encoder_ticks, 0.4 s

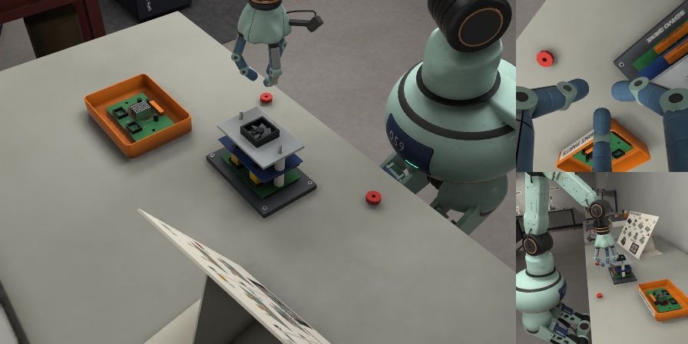R joints 21 1 123 6 46 -50, 328 -127 134, 1 0 -100, 91 42 1, 24, tips 0 -23 144, 16 9 143, -17 10 143. Torso joints 212. Base. Camera 751 629 732, -34 -63 -70, -88 48 0
2291,2061,3446,2113,2572,1479,24,0,-23,144,16,9,143,-17,10,143,212,0,0,2048

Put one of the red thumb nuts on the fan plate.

2423,2109,3493,2149,2494,1181,38,0,-27,147,24,14,147,-23,14,146,212,0,0,2048
